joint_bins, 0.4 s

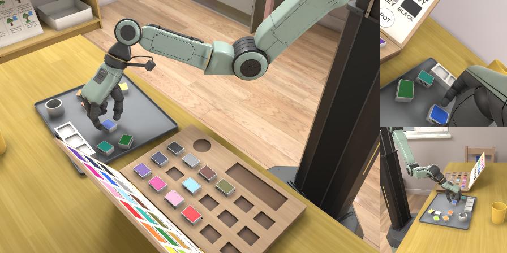R joints 29 31 79 26 -83 -43, 694 -230 901, 0 0 -100, 96 28 0, 21, tips 20 28 148, 20 84 150, 8 52 89, -13 48 80. Torso joints 662. Base. Camera 865 564 1607, -36 -64 -68, -87 49 0

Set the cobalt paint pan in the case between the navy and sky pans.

128 127 125 128 131 127 48 128 128 128 128 128 128 128 128 128 128 128 128 128 128 128 128
